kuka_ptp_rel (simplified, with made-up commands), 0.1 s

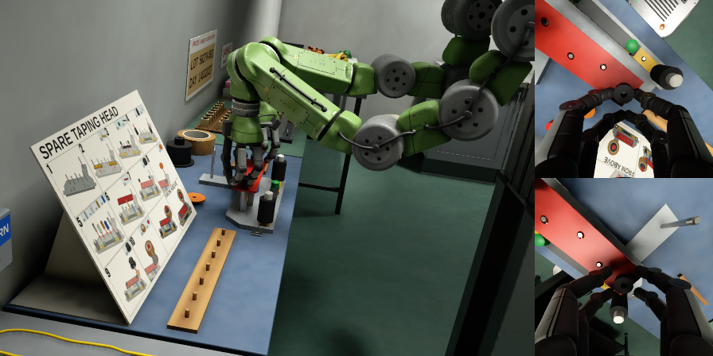R joints -11 -4 81 21 138 123 -167, 542 -110 91, 0 0 -100, 71 -71 0, 29, tips 18 -23 147, 18 22 146, -18 22 147, -18 -22 146. L joints -14 20 24 72 112 158 73, 556 77 95, -2 -1 -100, -61 79 0, 22, tips 18 18 146, 18 -19 146, -18 -3 146, -18 7 146. Torso joints 775. Base. Camera 416 1180 525, 7 -93 -35, -98 -12 13

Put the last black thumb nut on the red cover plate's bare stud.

L: PTP_REL {A1 0.00, A2 0.12, A3 -0.42, A4 0.18, A5 0.35, A6 -0.40, A7 0.35}
L: GRIP(6.4)
